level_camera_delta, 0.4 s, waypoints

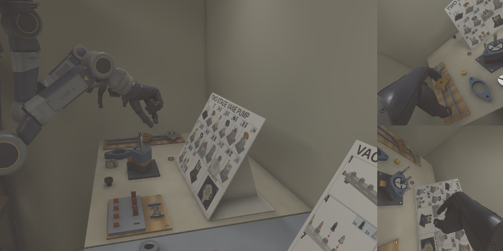R -114 236 893, 39 92 -5, 45 -14 88, 4, tips 15 33 124, 16 60 126, 6 43 75, -10 40 66, -22 39 59. L -325 257 1261, 1 100 0, -97 1 -23, 81, tips 15 1 124, 24 -95 126, 7 -95 126, -10 -40 66, -22 -39 60. Base. Camera 1308, -1 27 96, 100 2 0

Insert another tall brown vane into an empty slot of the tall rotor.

R515502389514558526501t500500500i500500500m500500499r500500500l500500499 L499499500500500500500t500501500i500499500m500500500r500500500l501500499 B500500500
